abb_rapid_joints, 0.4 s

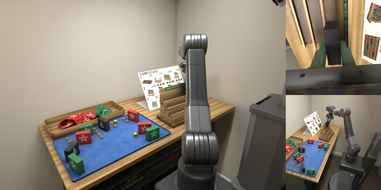R joints 43 46 48 6 79 -129, 513 -479 218, 16 -1 -99, 98 -8 16, 26. Torso joints 403. Base. Camera -268 495 618, 75 -56 -36, -60 -80 -2
MoveAbsJ [42.8,45.8,47.9,5.8,79.3,-129.2], vmax, fine, tool0;
g_MoveTo 26.4;
Set_torso [403.2];
Set_base [0.0,0.0,0.0];

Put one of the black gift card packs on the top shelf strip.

MoveAbsJ [42.9,46.6,49.7,6.0,76.8,-129.5], vmax, fine, tool0;
g_MoveTo 0.0;
